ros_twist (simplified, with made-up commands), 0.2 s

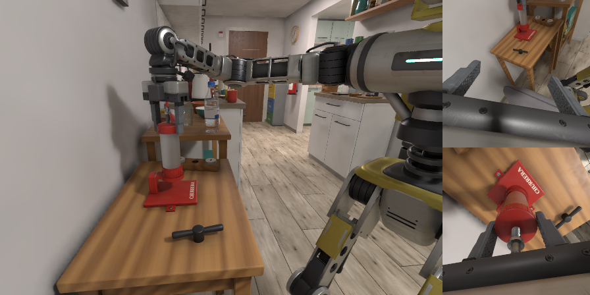R 482 -377 966, 0 0 -100, -61 79 0, 61. L 349 227 1117, 29 -85 -45, -91 -10 -40, 110. Base. Camera 609 168 1100, -44 -83 -33, -88 47 0

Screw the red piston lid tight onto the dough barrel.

right_twist: {linear: {x: 0.002, y: 0.000, z: 0.000}, angular: {x: 0.00, y: 0.00, z: -0.02}}
right_gripper: {position: 0.085}
left_twist: {linear: {x: 0.000, y: 0.000, z: 0.000}, angular: {x: 0.00, y: 0.00, z: 0.00}}
left_gripper: {position: 0.110}
cmd_vel: {linear: {x: 0.000, y: 0.000}, angular: {z: 0.00}}
